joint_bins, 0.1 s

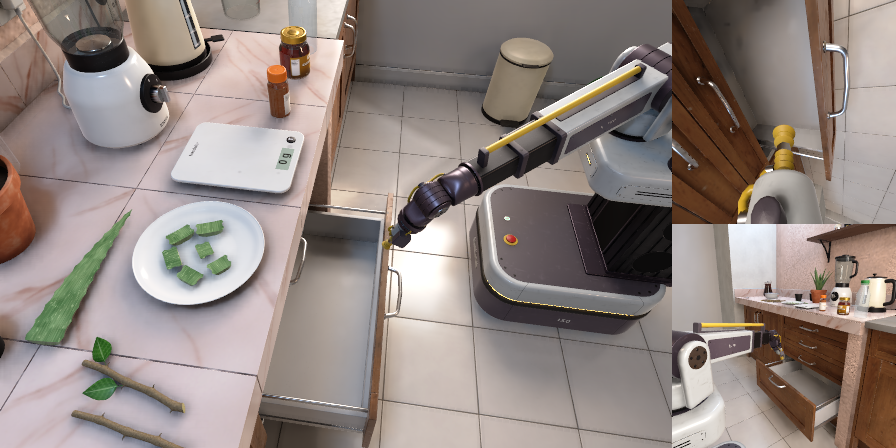R joints -35 78 74 87 -15 -56 -48, 646 370 550, 43 4 -90, -90 2 -43, 40. Torso joints 357. Camera 694 1049 1424, 8 -64 -77, -99 -14 2

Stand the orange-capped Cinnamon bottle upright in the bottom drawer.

130 135 128 128 130 122 124 255 128
